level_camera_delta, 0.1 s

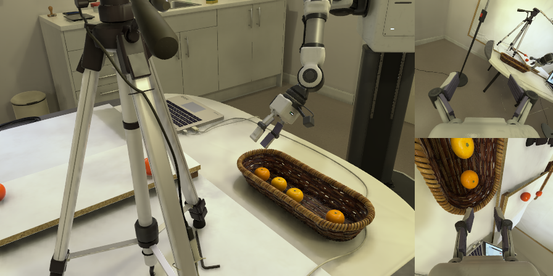R 135 501 964, -64 74 -20, -62 -65 -44, 42. L 969 424 893, -75 13 -65, -64 -41 65, 96. Camera 612, -2 45 89, 100 4 0

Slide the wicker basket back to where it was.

R550501472510503489500 L500500500500500500500
